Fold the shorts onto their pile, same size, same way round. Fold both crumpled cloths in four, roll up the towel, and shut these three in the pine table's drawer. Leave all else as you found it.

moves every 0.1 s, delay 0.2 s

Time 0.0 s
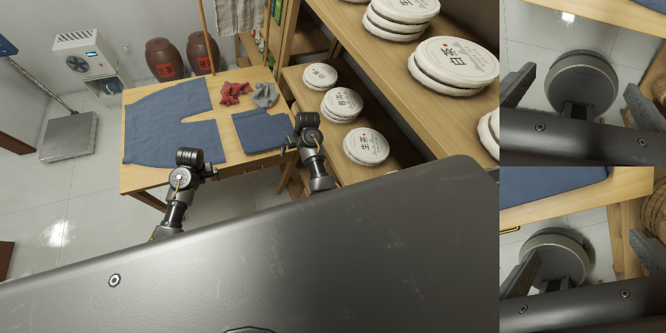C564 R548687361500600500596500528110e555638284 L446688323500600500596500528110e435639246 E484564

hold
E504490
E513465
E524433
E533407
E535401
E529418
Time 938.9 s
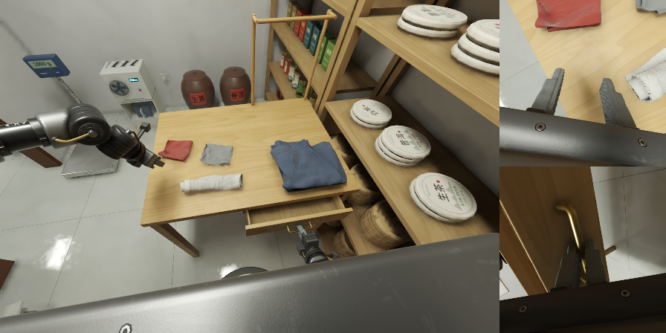C555 R549699310488554583509584447008e587631206 L404643358501592540585520452046e362555292 E491554

R501500475
R501500475
R501500475
R501500476
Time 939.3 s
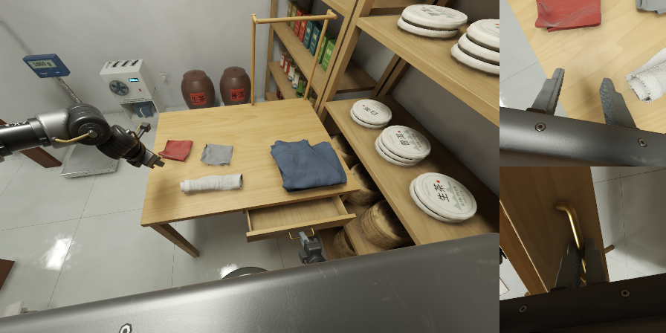C555 R550699303488554583509584447008e588629201 L404643358501592540585520452046e362555292 E491554

R500500478
R499500482
R499500485
R498500488
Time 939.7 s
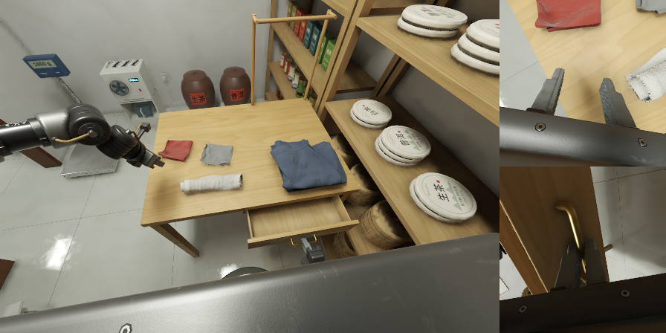C555 R551699297488554583509584447008e588626197 L404643358501591540585520452046e362555292 E491554

hold
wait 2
R498500492
R498500491
R498500489
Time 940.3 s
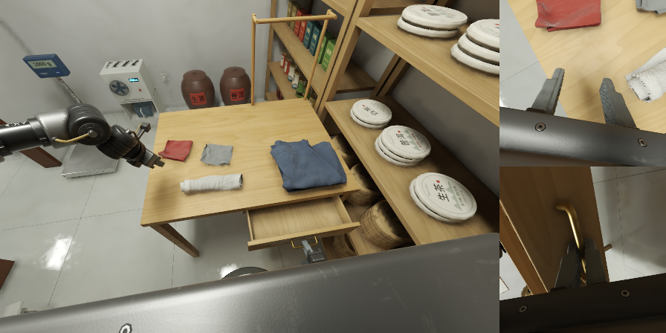C555 R551699296488554583510584447008e588625195 L404643358501592540585520452046e362555292 E491554

R498500488
R499500487499500501500
R499500486
R499500486
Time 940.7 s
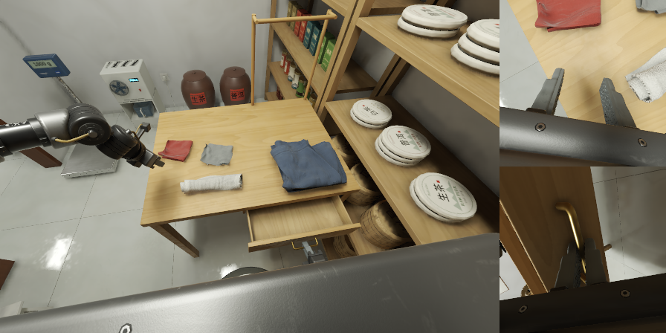C555 R552699294488554583510584447008e589624195 L404643358501592540585520452046e362555292 E491554

R499500486
R499500487
R499500487
R499500487
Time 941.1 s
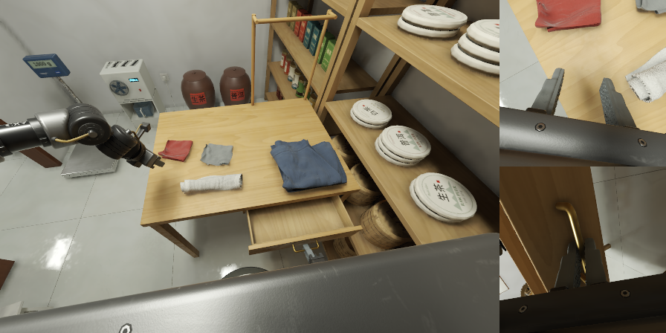C555 R552699291488554583510584447008e589623193 L404643358501592540585520452046e362555292 E491554

R499500486
R499500486
R499500486
R499500486
